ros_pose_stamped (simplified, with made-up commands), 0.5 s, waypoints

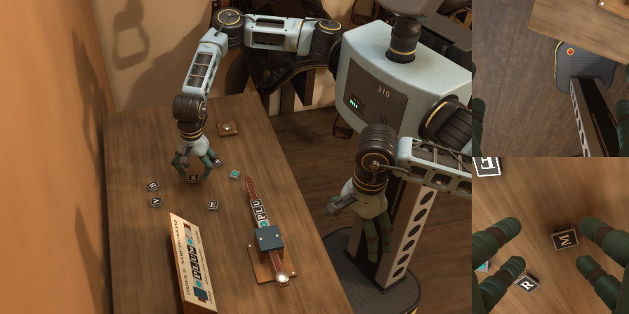R 511 -235 77, 0 0 -100, 72 -69 0, 44, tips 19 -30 131, 19 30 131, -19 30 131, -19 -30 131. L 400 261 269, 0 0 -100, 0 -100 0, 112, tips 19 66 131, 19 -66 131, -19 -66 131, -19 66 131. Base. Camera 924 654 1071, -38 -61 -70, -84 54 -1
right_pose: {position: {x: 0.5110, y: -0.2352, z: 0.0774}, orientation: {x: -0.919, y: -0.393, z: 0.001, w: 0.001}}
right_gripper: {position: 0.0441}
right_thumb: {thumb_x: 0.0186, thumb_y: -0.0303, thumb_z: 0.1313}
right_index: {index_x: 0.0186, index_y: 0.0301, index_z: 0.1311}
right_middle: {middle_x: -0.0186, middle_y: 0.0303, middle_z: 0.1314}
right_ring: {ring_x: -0.0186, ring_y: -0.0300, ring_z: 0.1309}
left_pose: {position: {x: 0.3997, y: 0.2608, z: 0.2690}, orientation: {x: 1.000, y: 0.000, z: -0.001, w: 0.001}}
left_gripper: {position: 0.1117}
left_thumb: {thumb_x: 0.0186, thumb_y: 0.0661, thumb_z: 0.1310}
left_index: {index_x: 0.0186, index_y: -0.0660, index_z: 0.1311}
left_middle: {middle_x: -0.0186, middle_y: -0.0660, middle_z: 0.1311}
left_ring: {ring_x: -0.0186, ring_y: 0.0661, ring_z: 0.1310}
base: {forward: 0.0000, left: 0.0000, turn_left: 0.000}

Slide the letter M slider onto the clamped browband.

right_pose: {position: {x: 0.5136, y: -0.2529, z: 0.0612}, orientation: {x: -0.853, y: -0.522, z: 0.001, w: 0.001}}
right_gripper: {position: 0.0436}
right_thumb: {thumb_x: 0.0186, thumb_y: -0.0300, thumb_z: 0.1312}
right_index: {index_x: 0.0186, index_y: 0.0300, index_z: 0.1311}
right_middle: {middle_x: -0.0186, middle_y: 0.0304, middle_z: 0.1313}
right_ring: {ring_x: -0.0186, ring_y: -0.0301, ring_z: 0.1308}
left_pose: {position: {x: 0.3998, y: 0.2606, z: 0.2691}, orientation: {x: 1.000, y: 0.000, z: -0.001, w: 0.000}}
base: {forward: -0.0001, left: 0.0000, turn_left: 0.000}
